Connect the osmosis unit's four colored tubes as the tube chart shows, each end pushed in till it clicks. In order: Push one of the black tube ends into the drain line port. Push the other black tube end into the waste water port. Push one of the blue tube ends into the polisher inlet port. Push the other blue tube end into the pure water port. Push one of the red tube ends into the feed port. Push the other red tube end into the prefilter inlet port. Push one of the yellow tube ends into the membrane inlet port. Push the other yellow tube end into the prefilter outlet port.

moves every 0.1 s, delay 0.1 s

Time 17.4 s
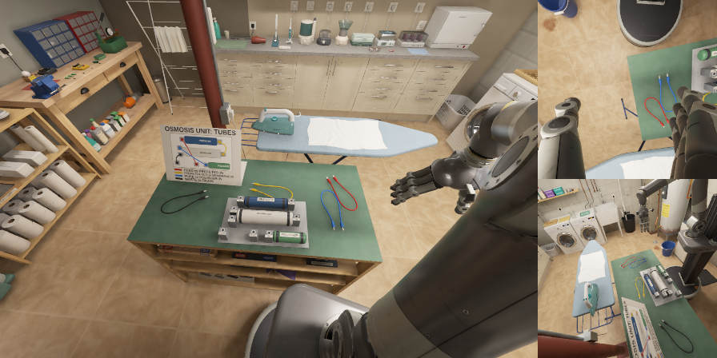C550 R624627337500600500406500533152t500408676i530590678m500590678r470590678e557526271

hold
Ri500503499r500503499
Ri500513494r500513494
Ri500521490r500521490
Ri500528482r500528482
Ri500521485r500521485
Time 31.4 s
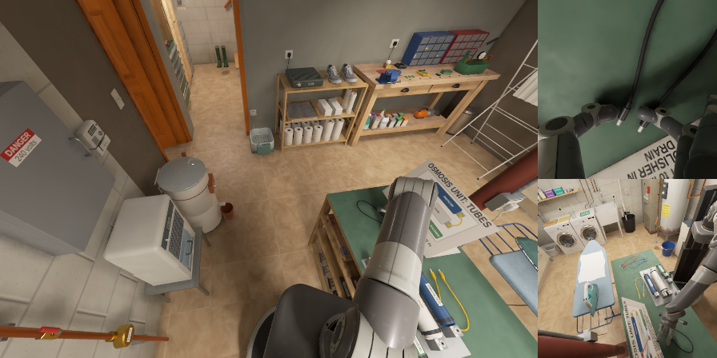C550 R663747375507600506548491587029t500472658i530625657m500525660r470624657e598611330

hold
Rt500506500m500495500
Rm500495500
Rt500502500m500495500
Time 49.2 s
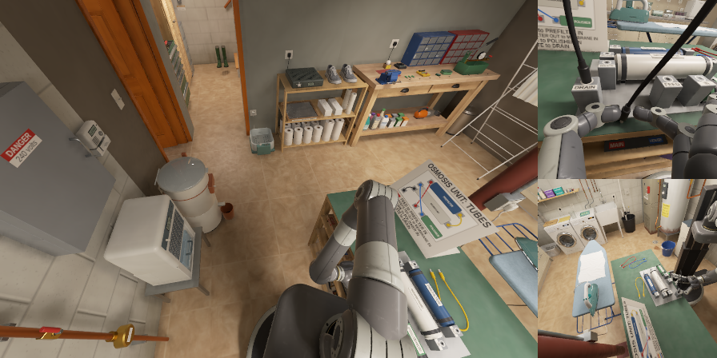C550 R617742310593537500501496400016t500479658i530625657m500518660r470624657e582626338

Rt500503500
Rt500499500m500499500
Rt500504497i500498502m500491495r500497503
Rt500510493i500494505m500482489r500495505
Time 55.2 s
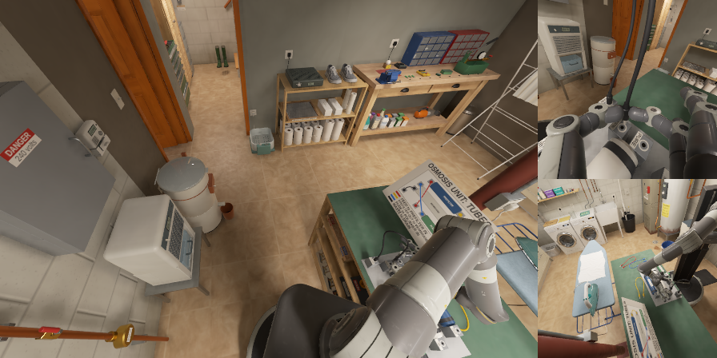C550 R638720323435534568569489571006t500483657i530594676m500512659r470595677e625622305

R499502501497500499500
R498504501493500499500
R498505502492500499500
R498505502493500498500
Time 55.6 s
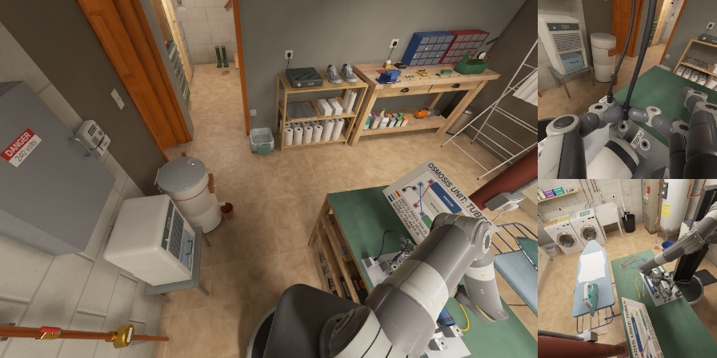C550 R638721323435538566569492572006t500483657i530594676m500512659r470595677e623621307

R499506501
R500506500498500499500
R500505500499500500500
R500504500
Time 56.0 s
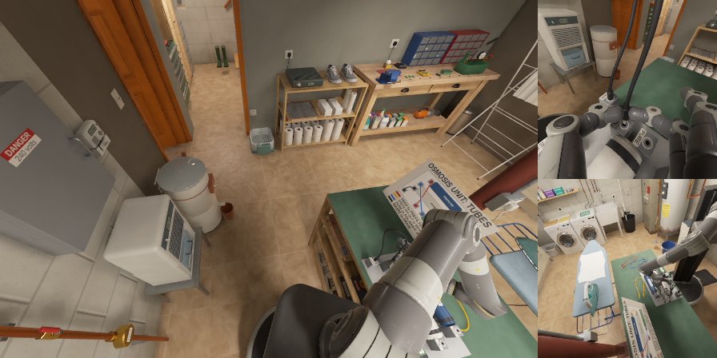C550 R637724323436543564569496572006t500483657i530594676m500512659r470595677e621622310

R500504500
R500503500
R500502500
R500502500
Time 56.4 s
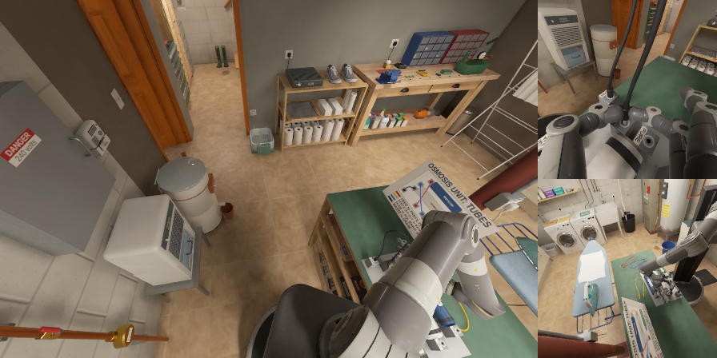C550 R637725323436543564569496572006t500483657i530594676m500512659r470595677e621624310

R501502498
R503502497
R504503497498500498500
R504503496496500496500
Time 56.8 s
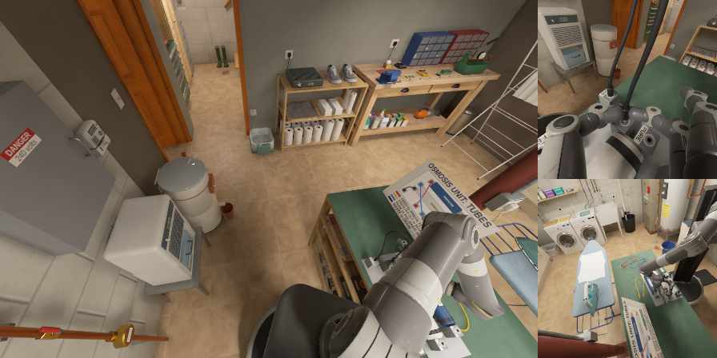C550 R638726323436543564569496572006t500483657i530594676m500512659r470595677e622624310

hold
hold
hold
hold
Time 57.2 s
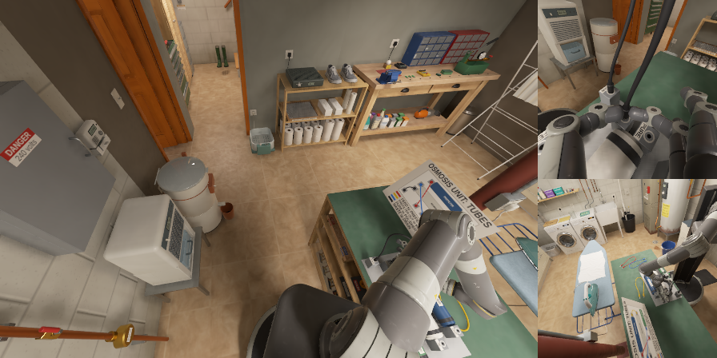C550 R638727322437547562569496572006t500482658i530594676m500512660r470595677e620624311

hold
R502502498
R502504498
R502506499
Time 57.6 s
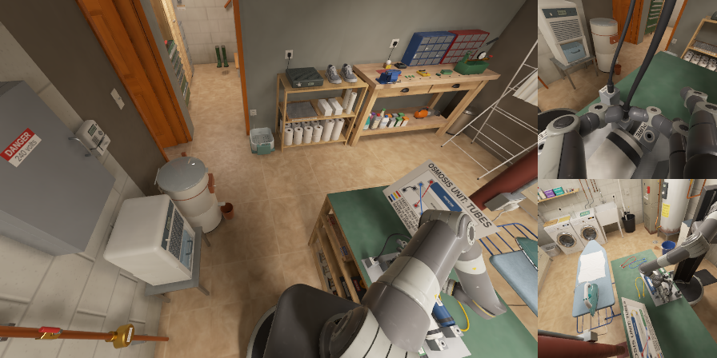C550 R638727322437547562569496572006t500482658i530594676m500512660r470595677e620624311

R501508499
R501509500
R500509500
hold
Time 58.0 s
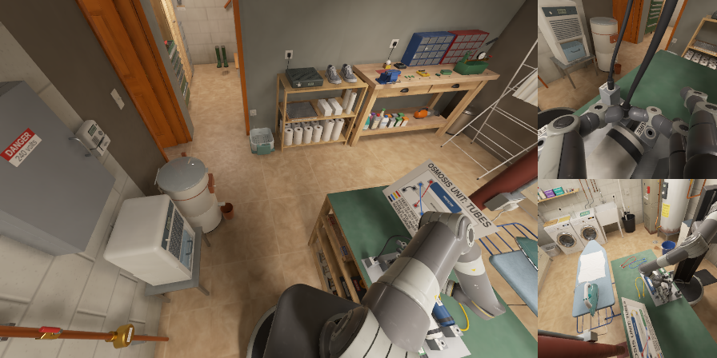C549 R639729322437547562569496573006t500483658i530594676m500512660r470594677e621626311

hold
hold
hold
hold
R500502501t500508495m500488493
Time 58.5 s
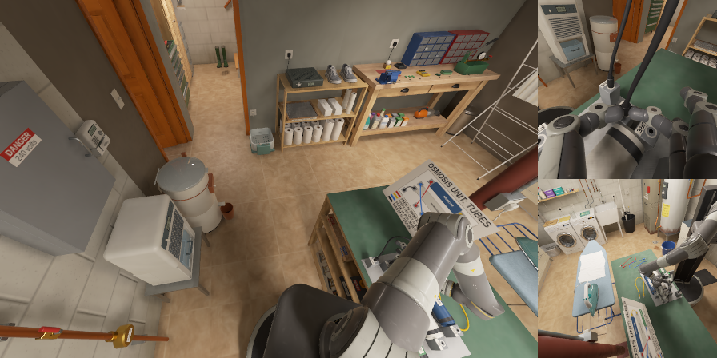C549 R639730322438548562569496572006t500483658i530594676m500512660r470595677e620626311

R500500500t500501500m500499500
R504497496t500498500m500501500e500499499
R509493492499500500500t500497500m500503500
R513488485497501498500t500495500m500505500
R515485481495503496500t500492500i500509496m500510500r500509496
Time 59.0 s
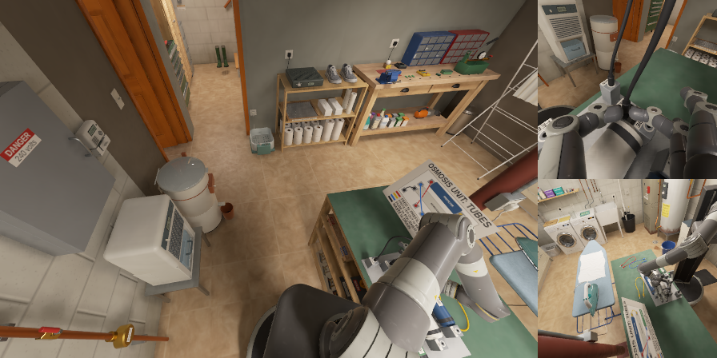C550 R641728319438549561569496572009t500481658i530594676m500513660r470595677e621626310

R513482479494507494500t500495500i500519490r500517491
R512481480493510493500i500520489r500521487
R509484483491512494500i500516489r500518487e488482513
R505489488491514495500i500512491r500514489e485488516
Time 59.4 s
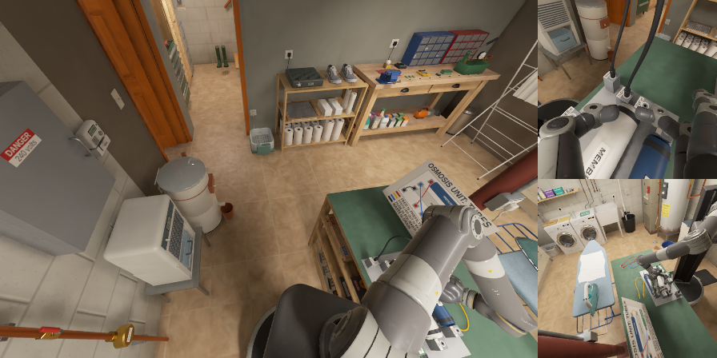C549 R648720310451561563577496564023t500475657i530613667m500522660r470612667e620618312

R502493494492515496500i500510492r500510492
R501497497492515497500
R500499497492516498500i500503497
R499499498492516499500r500501499
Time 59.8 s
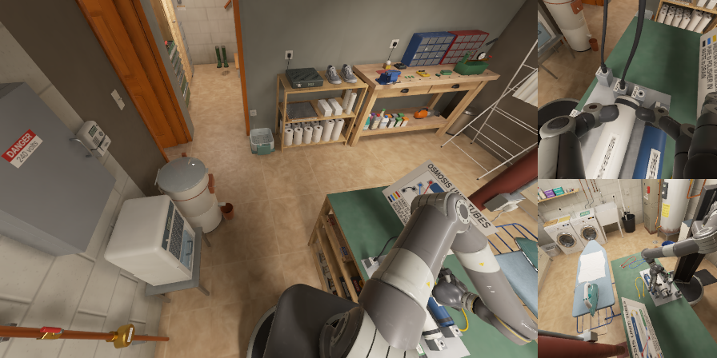C550 R649719308470571564590499544024t500475658i530624658m500522660r470624658e613614319

R499499498492516499500i500501499e480495516
R501498497492516499500i500504497
R502496494492515499500
R503495492492514499500i500502498
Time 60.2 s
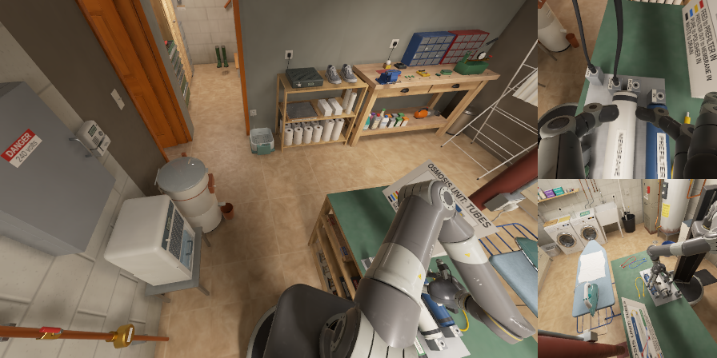C550 R650718306486579560598502520024t500475658i530623658m500522660r470624657e605610325

R504494490493512498500
R505494489494511498500e487498508
R505493488495509499500e490499506
R504494490495507499500
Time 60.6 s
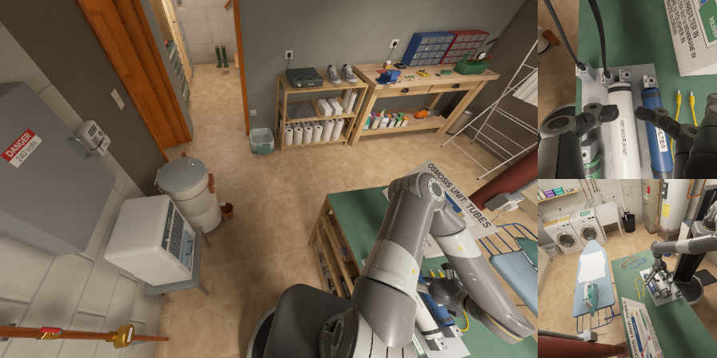C550 R652715301499585553600501501024t500475658i530625657m500522660r470624657e598607329

R503496494497504499500
hold
hold
B499500500
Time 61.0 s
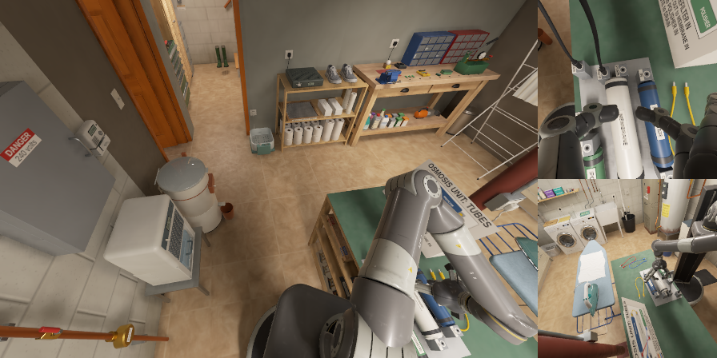C550 R653714299502586550600500496024t500475658i530624657m500522660r470624657e596606331

R500500500 B491500500
B476500500
B461500498
B453500496
